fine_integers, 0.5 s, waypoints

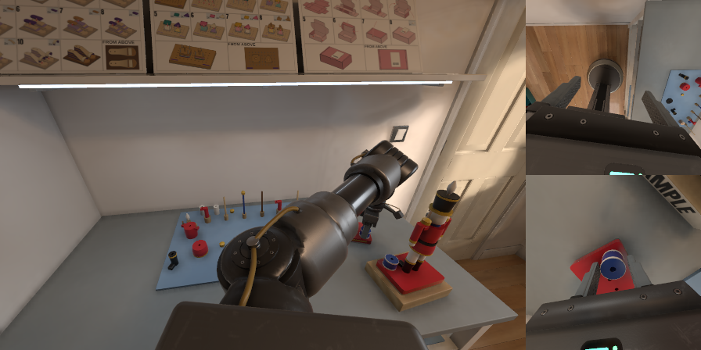R -306 -746 45, 1 0 -100, 40 92 0, 48. L 456 -24 504, 0 0 -100, 0 -100 0, 110. Base. Head -85 28. Camera 58 -91 635, 8 -88 -47, -100 -9 0
-30578,-74621,4531,6345,30619,-17,4839,45606,-2377,50369,-31409,-21,10,11000,0,0,0,-14835,4850

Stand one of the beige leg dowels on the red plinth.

-26100,-77400,10920,5475,30720,10,3239,45618,-2397,50363,-31411,-19,11,11000,-5,1,-6,-14828,4850
